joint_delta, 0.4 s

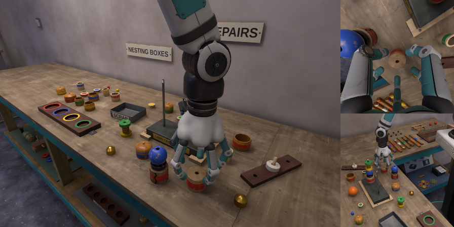R joints 21 39 113 0 27 54, 504 -170 67, 0 0 -100, 26 -96 0, 71, tips 0 -43 147, 42 -14 146, 26 35 146, -26 36 146, -42 -13 147. Torso joints 786. Base. Camera 232 -396 387, 57 69 -45, 77 -64 -1

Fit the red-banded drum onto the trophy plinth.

R500534489500477500485t500509500i493502500m495493500r504493500l509502500 B500500500
